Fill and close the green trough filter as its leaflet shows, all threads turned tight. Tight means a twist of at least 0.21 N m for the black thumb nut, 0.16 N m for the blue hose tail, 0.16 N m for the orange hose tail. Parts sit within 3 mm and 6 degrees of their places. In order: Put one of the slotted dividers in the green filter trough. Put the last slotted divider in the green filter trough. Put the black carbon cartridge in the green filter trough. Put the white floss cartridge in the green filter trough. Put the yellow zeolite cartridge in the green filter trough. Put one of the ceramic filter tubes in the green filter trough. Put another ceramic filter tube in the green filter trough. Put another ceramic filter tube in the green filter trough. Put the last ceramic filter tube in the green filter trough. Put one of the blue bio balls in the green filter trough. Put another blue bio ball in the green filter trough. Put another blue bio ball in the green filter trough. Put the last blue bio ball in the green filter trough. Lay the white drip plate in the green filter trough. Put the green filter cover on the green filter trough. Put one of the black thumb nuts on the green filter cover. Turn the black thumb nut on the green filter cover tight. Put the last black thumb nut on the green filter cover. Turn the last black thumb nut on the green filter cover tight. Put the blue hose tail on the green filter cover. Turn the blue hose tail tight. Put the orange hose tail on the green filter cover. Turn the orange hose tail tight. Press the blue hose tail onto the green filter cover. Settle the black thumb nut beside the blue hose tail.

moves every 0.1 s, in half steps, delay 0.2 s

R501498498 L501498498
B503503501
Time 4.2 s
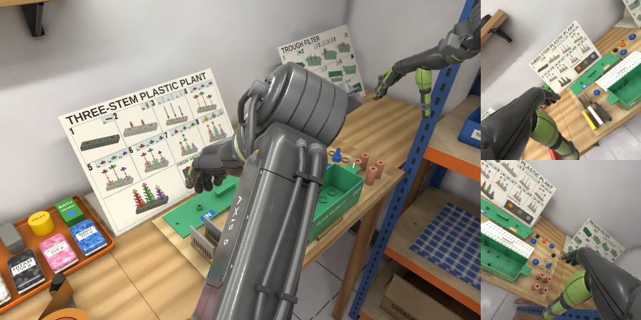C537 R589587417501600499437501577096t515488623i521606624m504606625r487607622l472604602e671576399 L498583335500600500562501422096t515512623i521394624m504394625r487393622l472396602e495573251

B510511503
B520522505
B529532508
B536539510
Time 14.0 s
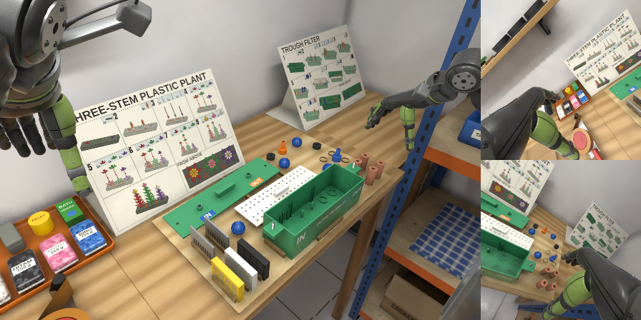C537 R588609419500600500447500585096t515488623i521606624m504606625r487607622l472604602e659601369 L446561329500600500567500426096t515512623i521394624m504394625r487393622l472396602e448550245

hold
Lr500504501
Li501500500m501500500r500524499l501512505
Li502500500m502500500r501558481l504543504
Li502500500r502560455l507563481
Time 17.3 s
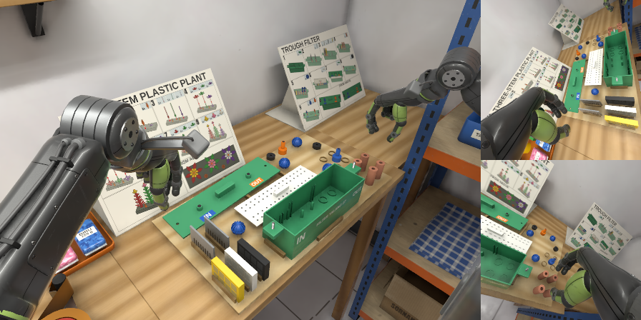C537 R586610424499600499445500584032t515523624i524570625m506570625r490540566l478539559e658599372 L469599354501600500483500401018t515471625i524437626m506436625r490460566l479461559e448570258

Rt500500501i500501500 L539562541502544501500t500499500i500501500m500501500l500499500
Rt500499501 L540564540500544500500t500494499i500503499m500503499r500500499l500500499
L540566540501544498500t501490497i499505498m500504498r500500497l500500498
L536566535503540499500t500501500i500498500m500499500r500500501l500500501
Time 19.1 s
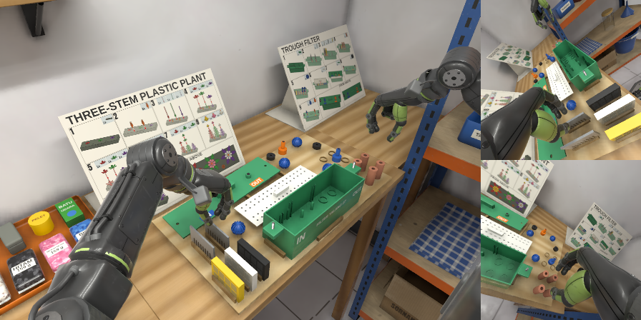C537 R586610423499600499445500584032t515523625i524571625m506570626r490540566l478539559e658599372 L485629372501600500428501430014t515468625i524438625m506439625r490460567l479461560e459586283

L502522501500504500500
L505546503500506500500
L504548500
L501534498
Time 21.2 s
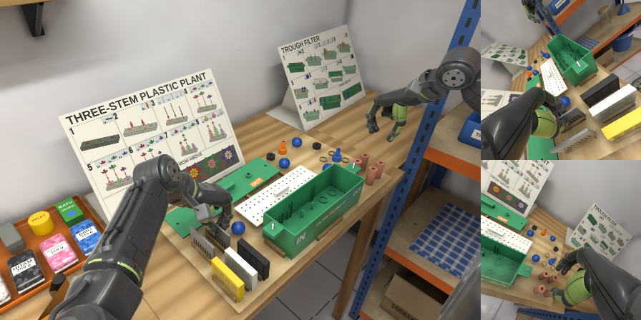C537 R586610423499600499445500584032t515523625i524571625m506570626r490540566l478539559e658599372 L486639373501600500426500432000t515459624i524445625m506445625r490460564l479461557e461591284

Re504492502 L511408501r500500497l500500498e488456509
L536406513r500500497l500500498
L573424528
L602450539r499499497l500499498
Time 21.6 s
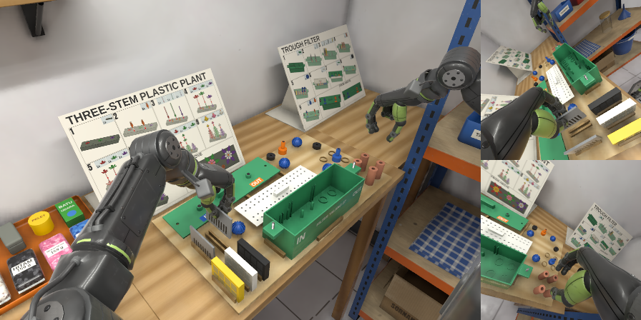C537 R586610423499600499445500584032t515523625i524571625m506570626r490540566l478539559e658598372 L488624373501600500427501432000t515459624i524445625m507445625r491460561l479461555e459585284

L613468543
L613476543e547482569
L615478544r500499498l500499499e553478570
L616478542
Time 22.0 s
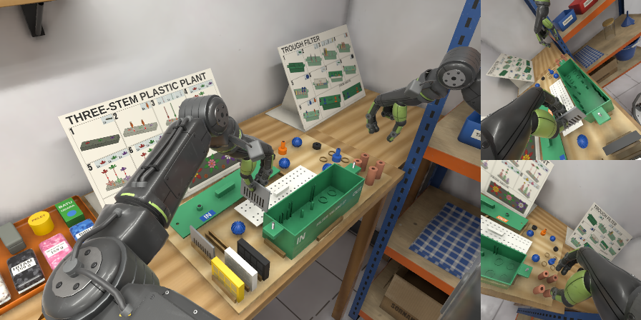C537 R586610424499600499445500584032t515523625i524571625m506570626r490540566l478539559e659598372 L510614382501600499426500432000t515459624i524445625m507445625r490459558l479460552e464579296

L616480542e568472568
L616486542500500500500r500498499l500499499e570448565
L613500543e576434561
L593518534e570462547
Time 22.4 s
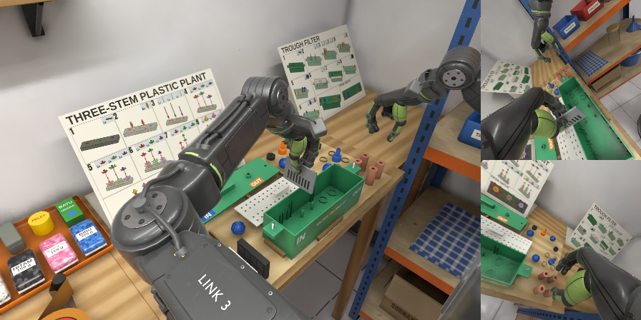C537 R586610423499600499445500584032t515523625i524571625m506570626r490540566l478539559e658598372 L535610392501600499426500432000t515459624i524445625m507445625r490458556l478459551e477574311

L559536521503498499500e552502530
L527538508e527520512
L506518501e512514504
Le507508504
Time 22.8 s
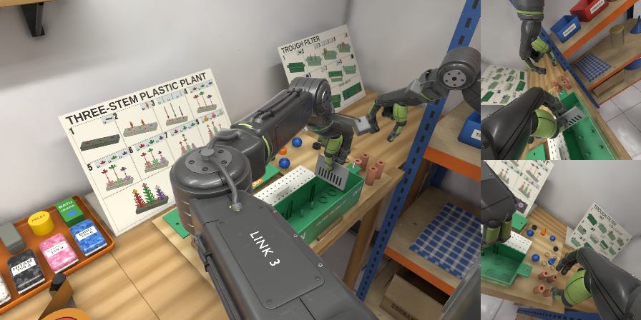C537 R587610423499600499445500584032t515523625i524571625m506570626r490540566l478539559e658598372 L552616399500600499427499432000t515459624i524445625m507445625r490457556l478458551e491567321

hold
hold
L499518497507500495500
L495540497513500489500
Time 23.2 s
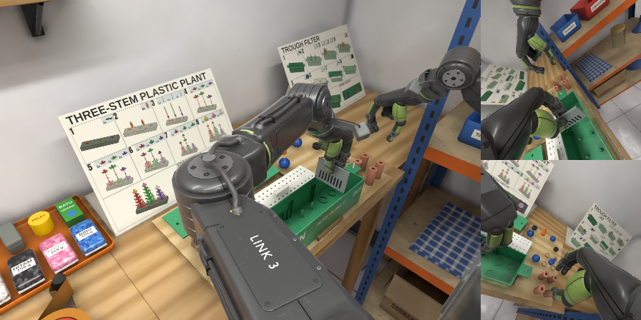C537 R586610423499600499445500584032t515523625i524571625m506570626r490540566l478539559e658598372 L552617399501600499427500432000t515459624i524445625m507445625r490457556l478458551e492569321

L493546496509502491500
L496536498
L501518498
hold
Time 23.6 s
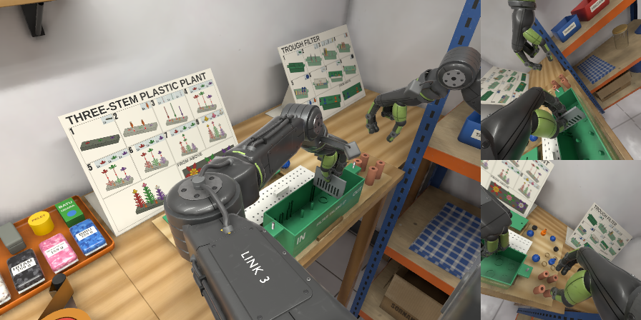C537 R586610423499600499445500584032t515523625i524571625m506570626r490540566l478539559e658598372 L552625400506600505427508433000t515459624i524445625m507445625r490457556l478458551e489575319

Lt501491497m499506497
hold
hold
hold
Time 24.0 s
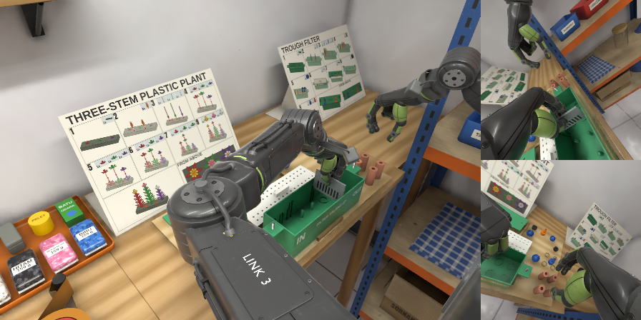C537 R586610423499600499445500584032t515523625i524571625m506570626r490540566l478539559e658598372 L552627400506600505426508433000t515460624i524445625m506445625r490457556l478458551e490577318

L500514496
L500530496
L500540496
L501538498
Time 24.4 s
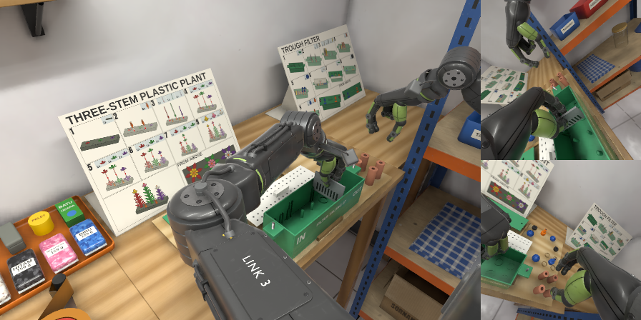C537 R586610423499600499445500584032t515523625i524571625m506570626r490540566l478539559e658598372 L552629400506600505426508433000t515460624i524445625m506445625r490457556l478458551e490577318

L501534498e512514502
L499524497
L500512496
hold
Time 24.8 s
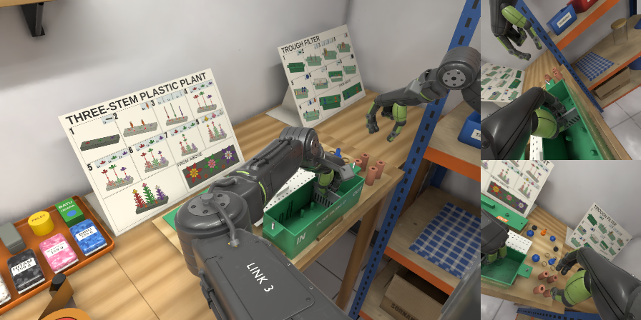C537 R586610423499600499445500584032t515523625i524571625m506570626r490540566l478539559e658598372 L552637400506600505426508433000t515460624i524445625m506445625r490457556l478458551e491582318

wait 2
Lt501495499i499503499m500502499
L499498497t499500500i500501500m500501500
Lt500502500i500498500m500498500
Lt500504500i500495500m500496500
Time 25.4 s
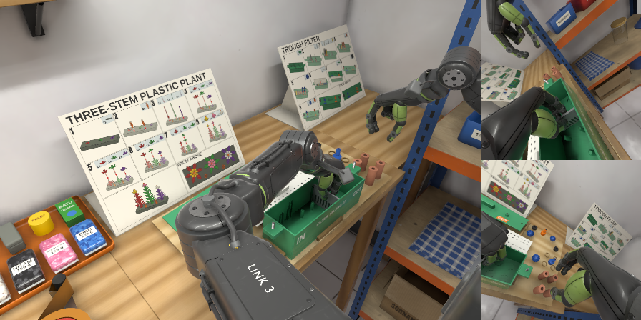C537 R586610423499600499445500584032t515523625i524571625m506570626r490540566l478539559e658598372 L552638400506600505426508433000t515460624i524445625m506445625r490457556l478458551e491583318

Lt500506500i500493500m500493500r500501502l500501501
Lt500506500i500495500m500495500r500504504l501503503
Lr500501505l501502506
Lr500501503l501502505
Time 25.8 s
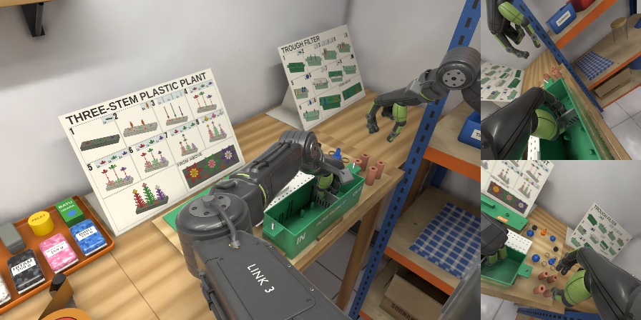C537 R586610423499600499445500584032t515523625i524571625m506570626r490540566l478539559e658598372 L552638400506600505426508433008t515464624i524441625m506441625r490457556l478458551e491583318

Lr500499505l500500502
L499496497l500500502
L499482497
L499458497r500500502
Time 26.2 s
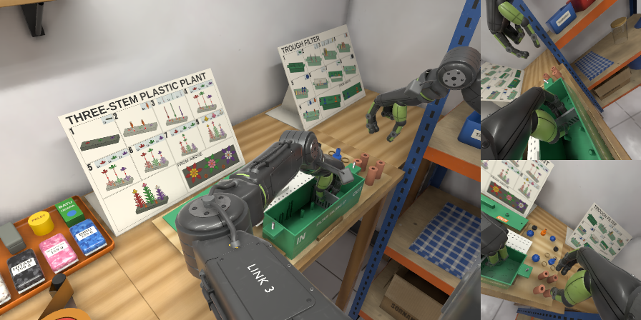C537 R586610423499600499445500584032t515523625i524571625m506570626r490540566l478539559e658598372 L552638400506600505426508433014t515468624i524438625m506438625r490459561l479461556e491583318

L485440490l500500502
L460432478r500501501
L429444464497500501500r500501501
L403468452l501500501e427478454
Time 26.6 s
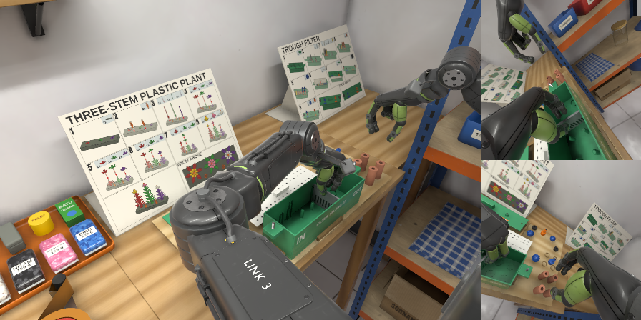C537 R586610423499600499445500584032t515523625i524571625m506570626r490540566l478539559e658598372 L551631399506600505426508433014t515468624i524438625m506438625r490459565l478461558e489579318

L389490445496500503500
L385500443
L387502444496500503500
L387502444
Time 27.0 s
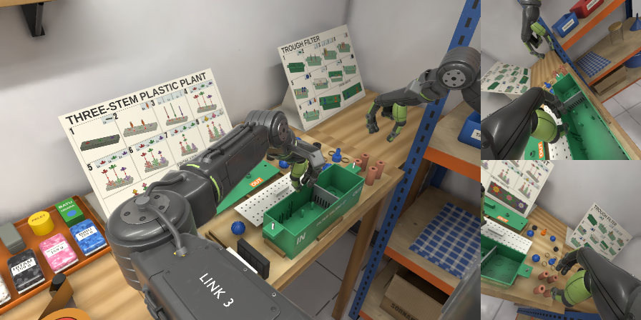C537 R586610423499600499445500584032t515523625i524571625m506570626r490540566l478539559e658598372 L531624390505600504427506432015t515468624i524438625m506438625r490460566l479461560e473574307

L387500444498500504500e450498432
L386502445496500503500e458498434
L386504445496500503500e464498435
L386508445e470502438
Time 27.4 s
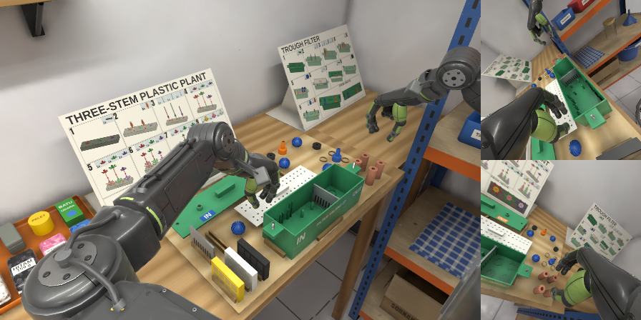C537 R586610423499600499445500584032t515523625i524571625m506570626r490540566l478539559e658598372 L507624379503600503427504432015t515468624i524438625m506438625r490460566l479461560e460576292

L403514452496500503500
L430524462
L458522477
hold
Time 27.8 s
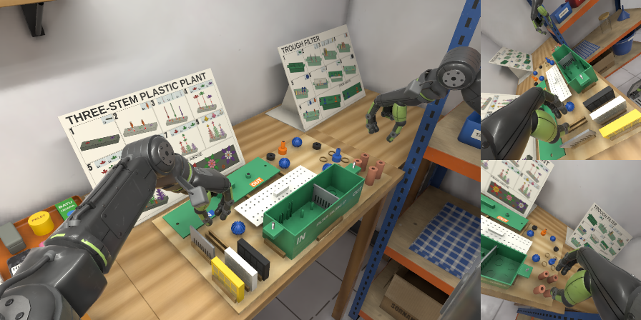C537 R586610423499600499445500584032t515523625i524571625m506570626r490540566l478539559e658598372 L484626368501600501427501432015t515468624i524438625m506438625r490460566l479461560e454576279

L497500496
hold
hold
L504522502502502501500
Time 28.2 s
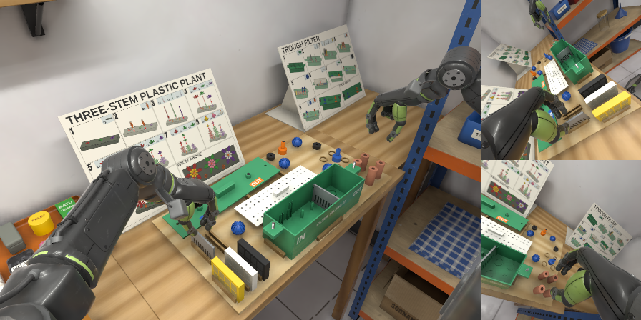C537 R586610423499600499445500584032t515523625i524571625m506570626r490540566l478539559e658598372 L478629365501600500427501432015t515468624i524438625m506438625r490460566l479461560e453578276

L506544506502504501500
L505546503
L503532499
L502516496500500500500
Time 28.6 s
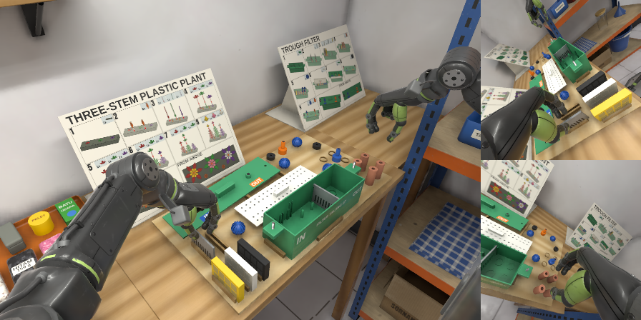C537 R586610423499600499445500584032t515523625i524571625m506570626r490540566l478539559e658598372 L479634366500600500426501433015t515468624i524438625m506438625r490460566l479461560e454580277

hold
L499498497
hold
Lt500496500i500505500m500504500
